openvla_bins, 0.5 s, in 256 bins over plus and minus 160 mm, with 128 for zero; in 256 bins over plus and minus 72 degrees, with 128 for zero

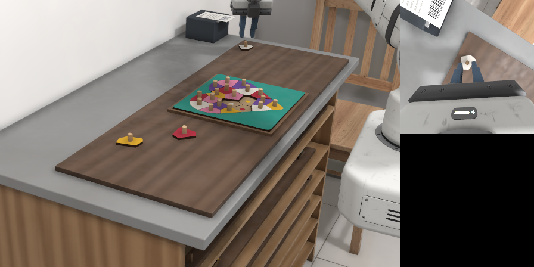R 138 -297 1903, -8 74 67, 99 -2 14, 21. Camera 617, 4 -90 -44

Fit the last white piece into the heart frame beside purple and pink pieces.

126 147 140 128 128 128 20
